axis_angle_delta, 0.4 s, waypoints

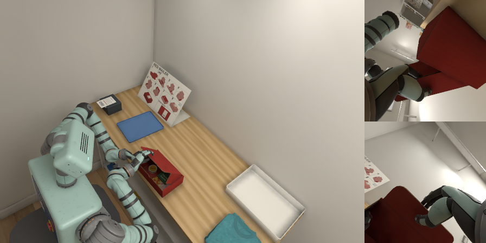R 431 26 1025, 86 4 -50, 50 2 86, 25, tips 12 21 104, 18 58 105, 4 59 105. L 476 115 933, 95 -18 25, 21 97 -12, 0, tips 12 -35 103, 16 -44 104, 7 -46 104. Base. Camera 14 -565 2012, 51 49 -70, 76 -64 11

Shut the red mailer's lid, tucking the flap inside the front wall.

right position: 0.0 0.0 0.0; rotation: 0.34 0.93 0.13 0.1; gripper: 1.6; thumb: 0.0 0.4 0.0; index: 0.0 -0.5 0.0; middle: 0.0 -0.6 0.0
left position: 0.0 0.0 0.0; rotation: -0.12 -0.96 -0.23 0.2; thumb: 0.5 -2.4 -1.3; index: 0.0 1.4 -0.7; middle: -0.3 1.2 -0.8
base: 0.0 0.0 0.0
